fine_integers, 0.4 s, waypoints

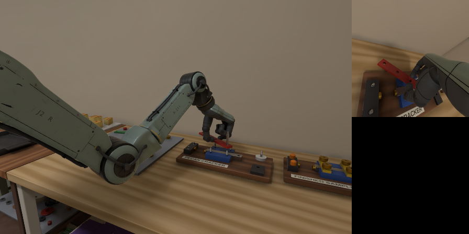R 738 -235 72, 1 1 -100, 78 -63 0, 9, tips 23 36 129, 24 74 130, 8 54 75, -14 52 68. Base. Camera -17 -432 362, 87 43 -24, 44 -90 0
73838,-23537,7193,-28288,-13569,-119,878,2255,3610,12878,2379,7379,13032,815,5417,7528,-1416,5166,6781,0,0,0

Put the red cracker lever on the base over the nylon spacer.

70629,-32207,7243,-30776,-6242,8,0,2368,4893,12304,2621,6104,12383,814,5376,7600,-1420,5173,6783,0,0,0
